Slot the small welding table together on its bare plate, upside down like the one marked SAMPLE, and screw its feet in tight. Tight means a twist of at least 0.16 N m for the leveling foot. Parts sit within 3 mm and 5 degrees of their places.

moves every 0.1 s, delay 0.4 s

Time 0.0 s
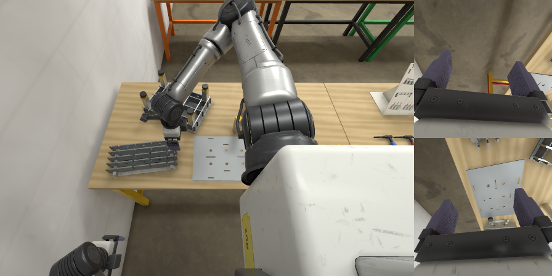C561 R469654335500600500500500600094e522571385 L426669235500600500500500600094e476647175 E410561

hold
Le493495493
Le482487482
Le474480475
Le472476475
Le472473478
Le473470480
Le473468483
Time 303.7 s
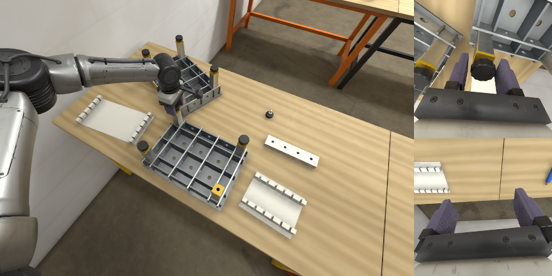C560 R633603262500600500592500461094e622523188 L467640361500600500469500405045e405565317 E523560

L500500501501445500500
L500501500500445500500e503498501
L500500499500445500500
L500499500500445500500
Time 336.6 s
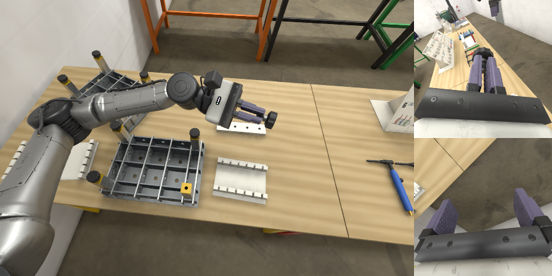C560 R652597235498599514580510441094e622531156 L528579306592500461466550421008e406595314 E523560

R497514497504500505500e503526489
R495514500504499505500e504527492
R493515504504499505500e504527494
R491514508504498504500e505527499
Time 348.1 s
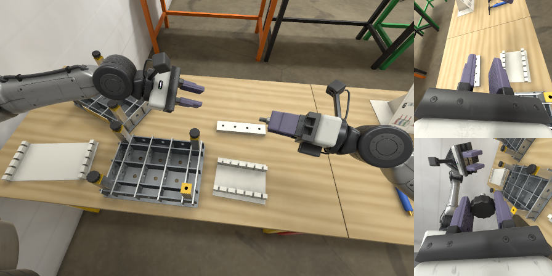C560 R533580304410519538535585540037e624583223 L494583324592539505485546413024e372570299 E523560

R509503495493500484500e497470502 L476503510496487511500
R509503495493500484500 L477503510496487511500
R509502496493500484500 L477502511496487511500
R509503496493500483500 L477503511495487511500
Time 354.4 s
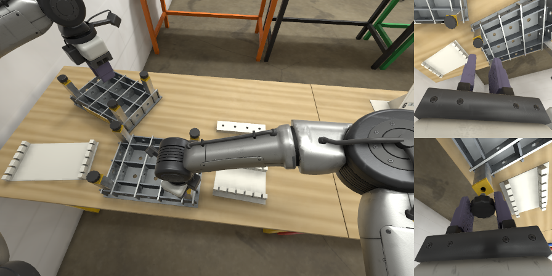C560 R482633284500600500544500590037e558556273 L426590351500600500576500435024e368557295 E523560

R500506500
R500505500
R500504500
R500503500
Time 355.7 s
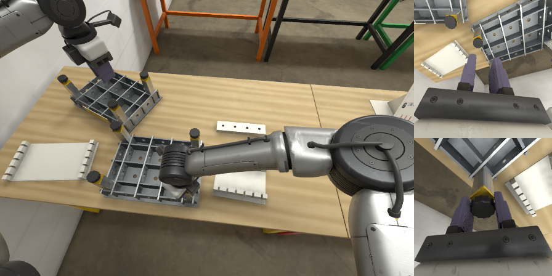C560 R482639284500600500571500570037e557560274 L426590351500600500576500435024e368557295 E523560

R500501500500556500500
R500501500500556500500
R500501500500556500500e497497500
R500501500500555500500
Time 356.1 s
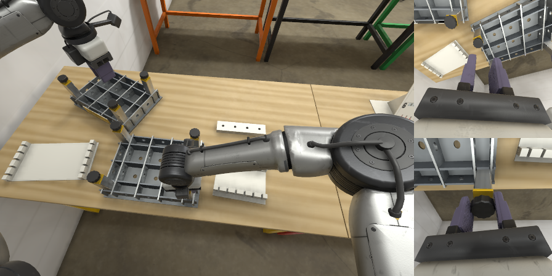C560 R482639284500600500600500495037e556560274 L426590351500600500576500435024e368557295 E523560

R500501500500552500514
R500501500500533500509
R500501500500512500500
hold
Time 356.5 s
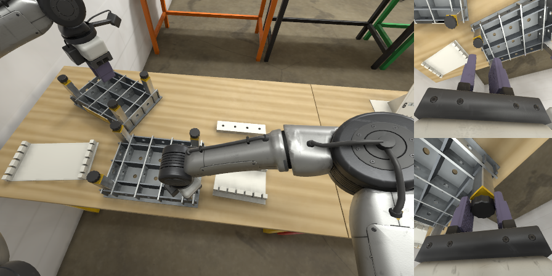C560 R482639284500600500571500429037e555558274 L426590351500600500576500435024e368557295 E523560

hold
hold
hold
hold
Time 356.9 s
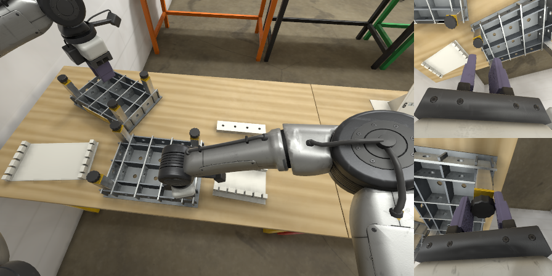C560 R482639284500600500518500402037e555558274 L426589351500600500576500435024e368557295 E523560

R500500500500496500500
R500499500500477500500e500499500
R500499500500456500500
R500500500500447500500e501502500
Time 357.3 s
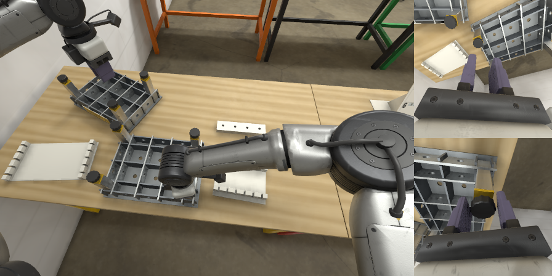C560 R482639284500600500518500402046e555558274 L426589351500600500576500435024e368557295 E523560

R500501500500445500500
R500500500500445500500
R501500500500445500500e501501500
R501500500500445500500
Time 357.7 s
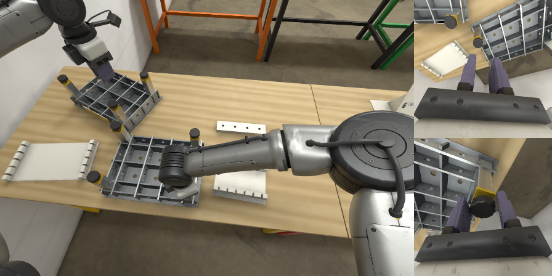C560 R482639284500600500550500413046e555558274 L426590351500600500576500435024e368557295 E523560

R500500500500445500500
R500500500500445500500e500502500
R500500500500445500500
R500500500500445500500
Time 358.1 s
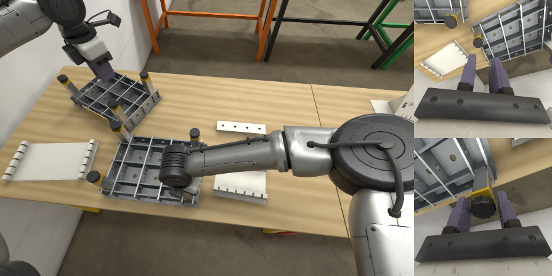C560 R482639284500600500597500477046e556559274 L426590351500600500576500435024e368557295 E523560

R500500500500445500500e501500500
R500500501501445500500
R500500501501445500500
R500500500500445499500e501501500
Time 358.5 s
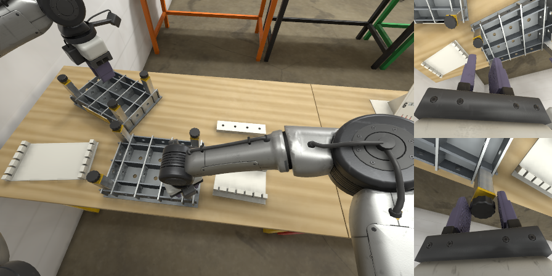C560 R482639284500600500588500547046e557560274 L426589351500600500576500435024e368557295 E523560

R500500500500445500500
R500500500500445500500e500500500
R500500500500445500500
R500500500500444500500
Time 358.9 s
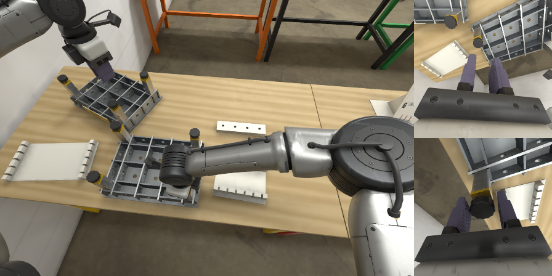C560 R482639285499600500516500599046e557561274 L426590351500600500576500435024e368557295 E523560

R500500500500444500500e500501500
R500500500501445500500
R500500500501445500500
R500500500500445500500e500500500
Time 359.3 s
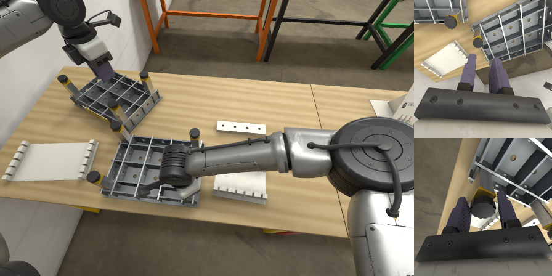C560 R482639284500600500439500579046e557562274 L426590351500600500576500435024e368557295 E523560

R500500500500445500500
R500500500500445500500
R500500500500445500500e499499500
R500500500500445500500
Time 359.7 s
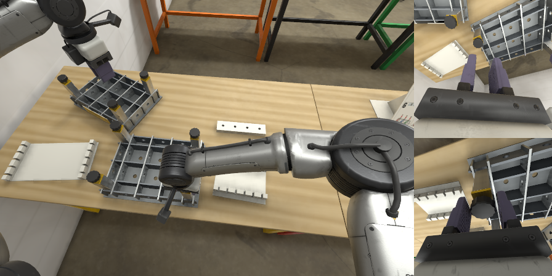C560 R482639284500600500402500518046e557562274 L426590351500600500576500435024e368557295 E523560

R500500500500449500500
R500500500500468500500
R500500500500488500500
hold
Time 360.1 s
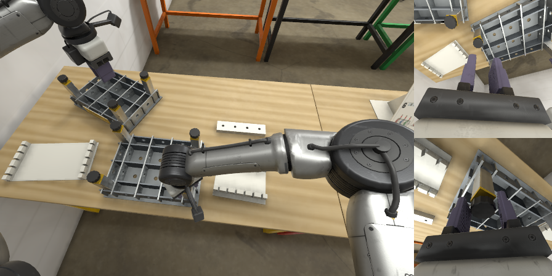C560 R482639284500600500426500433046e557562274 L426590351500600500576500435024e368557295 E523560

R500500500500500500460
R500500500500500500460
R500500500500500500460
R500500500500500500460
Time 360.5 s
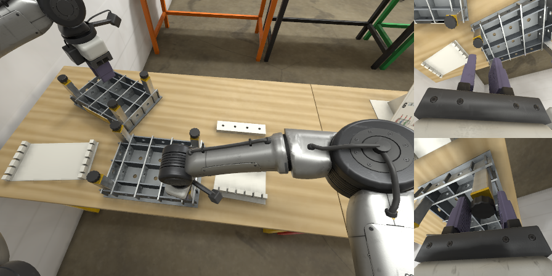C560 R482639284500600500467500406046e558563274 L426590351500600500576500435024e368557295 E523560

R500500500500501500490
R500500500500501500490
R500500500500500500490
hold
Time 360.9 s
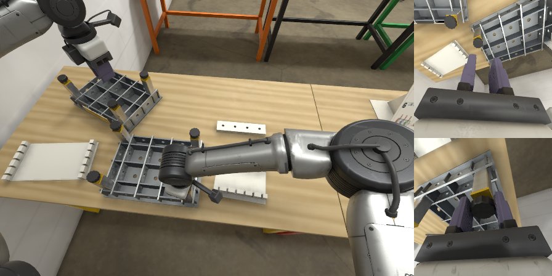C560 R482639284500600500467500405038e558563274 L426590351500600500576500435024e368557295 E523560

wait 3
R500500500500523500500e499498500
R500500500500546500500
R500500500500554500500
R500500500500555500500e499498500
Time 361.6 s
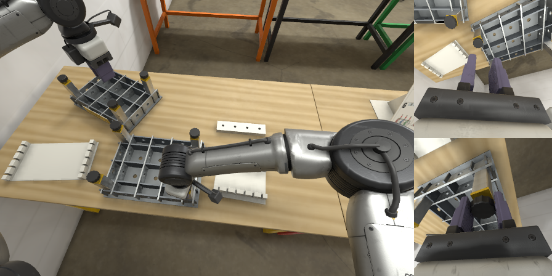C560 R482639284500600500467500406037e558563274 L426590351500600500576500435024e368557295 E523560

R500500500500555500500
R500500500500555500500
R500500500500555500500e499498500
R500500500500555500500
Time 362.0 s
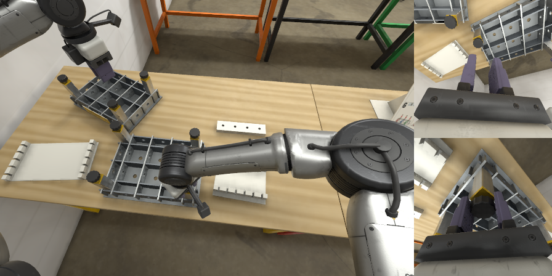C560 R482639284500600500430500428037e558563274 L426590351500600500576500435024e368557295 E523560

R500500500500555500500
R500500500500556500500e500498500
R500500500500555500500
R500500500500555500500e499498500
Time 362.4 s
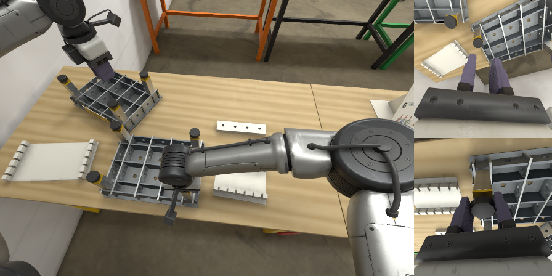C560 R482639284500600500401500512037e557562274 L426589351500600500576500435024e368557295 E523560

R500500500500555500500
R500500500500555500500e499498500
R500500500500555500500
R500500500500556500500e499498500
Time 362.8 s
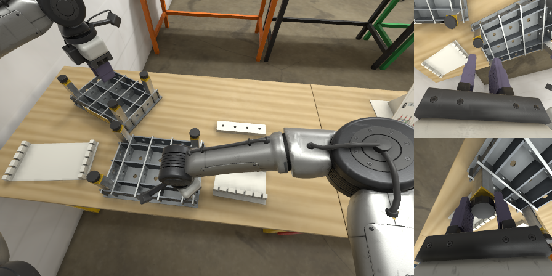C560 R482639284500600500441500581037e557562274 L426590351500600500576500435024e368557295 E523560

R500500500500556500500
R500500500500555500500e499497500
R500500500500555500500
R500500500500555500500
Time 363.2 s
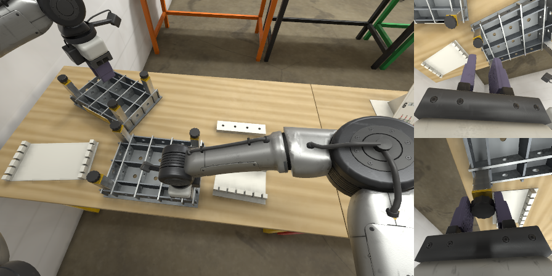C560 R482639284500600500519500598037e557561274 L426590351500600500576500435024e368557295 E523560

R500500500500555500500e498498500
R500500500500555500500
R500500500500555500500
R500500500500555500500e498497500
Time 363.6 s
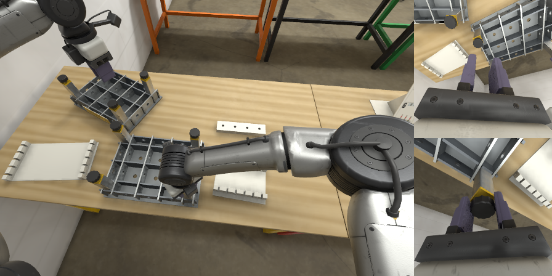C560 R482640284500600500585500553037e556561274 L426590351500600500576500435024e368557295 E523560

R500500500500555500500
R500500500500556500500
R500500500500556500500e498498500
R500500500500551500514
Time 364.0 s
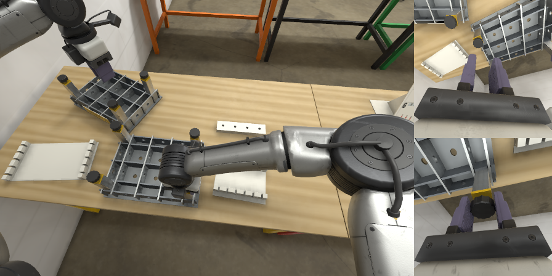C560 R482639284500600500596500473037e556560274 L426590351500600500576500435024e368557295 E523560

R500500500500532500509
R500500500500512500500
hold
hold
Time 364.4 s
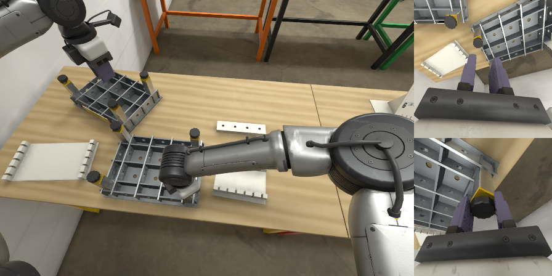C560 R482640284500600500545500411037e556559274 L426590351500600500576500435024e368557295 E523560

hold
hold
hold
R500500500500496500500
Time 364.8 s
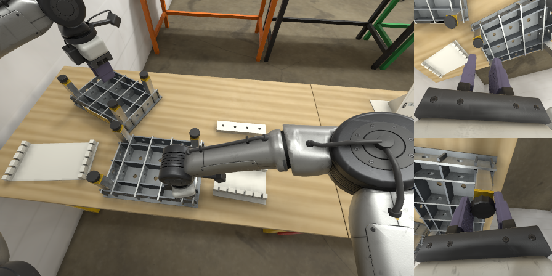C560 R482640284500600500518500402037e555558274 L426590351500600500576500435024e368557295 E523560

R500500500500477500500e500499500
R500500500500457500500
R500500500500447500500
R500500500500445500500e501502500
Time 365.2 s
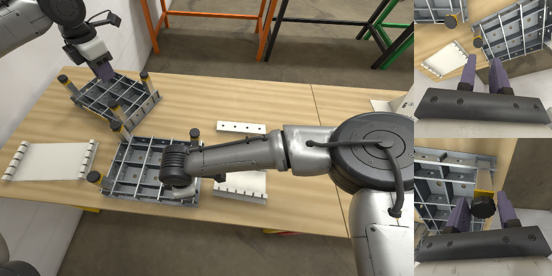C560 R482640284500600500519500402046e555558274 L426590351500600500576500435024e368557295 E523560

R500500500500445500500
R500500500500445500500
R500500500500445500500e501501500
R500500500500445500500
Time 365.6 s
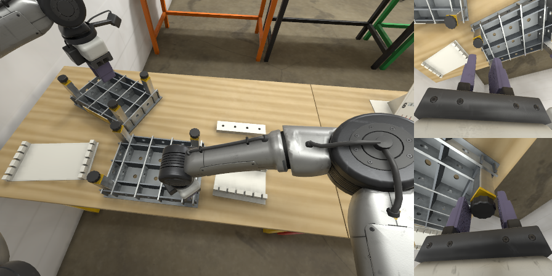C560 R482640284500600500566500425046e556560274 L426590351500600500576500435024e368557295 E523560

R500500500500445500500
R500501500500445500500e501501500
R500500500500445500500
R500500500500444500500
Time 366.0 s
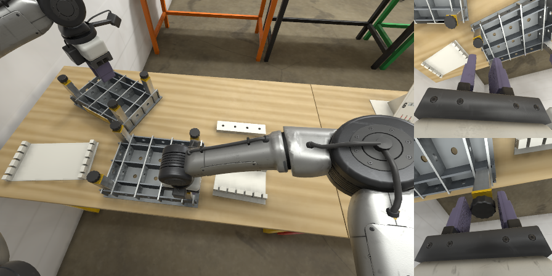C560 R482640284500600500600500497046e556560274 L426590351500600500576500435024e368557295 E523560

R500500500500445500500e500501500
R500500500500445500500
R500500500500445500500
R500500500500445500500e500500500
